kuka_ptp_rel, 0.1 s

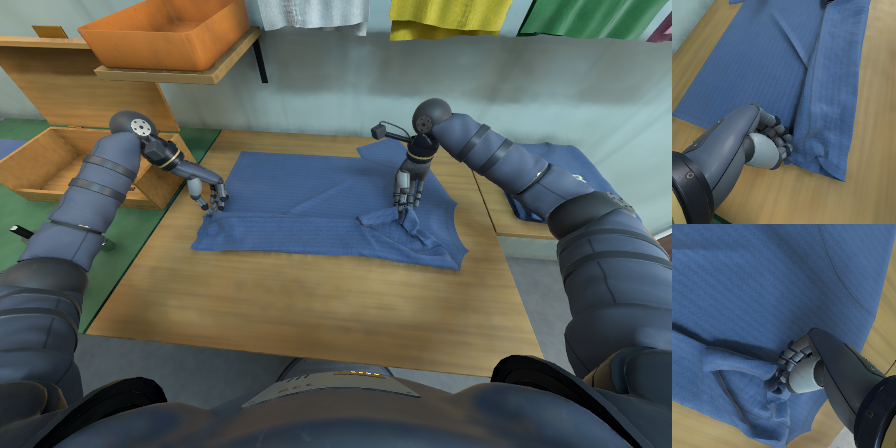R joints 68 40 -65 91 78 -104 55, 493 -193 833, -67 10 -73, 73 -11 -68, 0, tips 15 42 122, 21 58 125, 4 56 125, -12 56 122, -27 57 109. L joints 50 45 -34 80 83 -103 -24, 510 304 830, -47 7 -88, -51 79 34, 0, tips 15 -42 122, 22 -58 125, 4 -57 125, -13 -57 122, -28 -59 109. Torso joints 589. Base. Head -3 54. Camera 123 -4 1290, 58 -3 -81, -5 -100 0

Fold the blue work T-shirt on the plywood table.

R: PTP_REL {A1 -0.03, A2 0.13, A3 0.06, A4 0.34, A5 0.09, A6 -0.08, A7 0.20}
R: GRIP(18.1)
R: SET_thumb({thumb_x 0.3, thumb_y -1.9, thumb_z -0.3})
R: SET_index({index_x -0.1, index_y 1.3, index_z 0.0})
R: SET_middle({middle_x 0.0, middle_y 1.4, middle_z -0.2})
R: SET_ring({ring_x 0.0, ring_y 1.3, ring_z 0.0})
R: SET_little({little_x -0.4, little_y 1.3, little_z -0.3})
L: PTP_REL {A1 -0.10, A2 0.17, A3 0.08, A4 0.11, A5 0.08, A6 -0.03, A7 -0.04}
L: GRIP(18.2)
L: SET_thumb({thumb_x 0.2, thumb_y 1.7, thumb_z 0.0})
L: SET_index({index_x -0.1, index_y -1.4, index_z 0.3})
L: SET_middle({middle_x -0.3, middle_y -1.5, middle_z 0.1})
L: SET_ring({ring_x 0.0, ring_y -1.3, ring_z 0.0})
L: SET_little({little_x -0.1, little_y -1.9, little_z 0.0})
